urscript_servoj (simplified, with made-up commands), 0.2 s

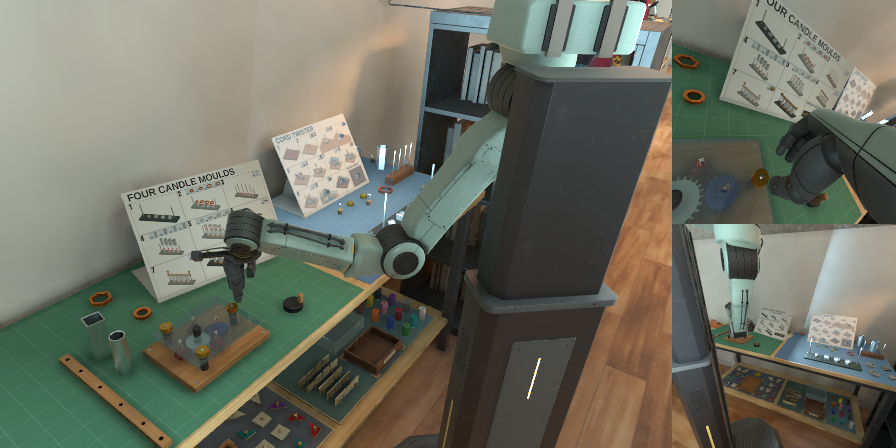R joints -94 29 81 -39 -105 77, 166 592 105, 0 1 -100, 100 9 0, 33, tips 19 30 149, 31 82 150, 8 82 150, -13 48 79. Torso joints 730. Base. Camera -835 509 821, 87 -13 -47, -14 -99 3
servoj([-1.6334, 0.4982, 1.4199, -0.6737, -1.8251, 1.3382])
rq_move(181)
set_thumb([0.019, 0.030, 0.149])
set_index([0.031, 0.082, 0.150])
set_middle([0.008, 0.082, 0.150])
set_ring([-0.013, 0.048, 0.079])
set_torso([0.730])
set_base([0.000, 0.000, 0.0000])

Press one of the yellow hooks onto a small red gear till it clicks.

servoj([-1.6318, 0.4982, 1.4220, -0.6784, -1.8319, 1.3374])
set_ring([-0.013, 0.048, 0.080])
set_base([0.000, 0.000, -0.0001])
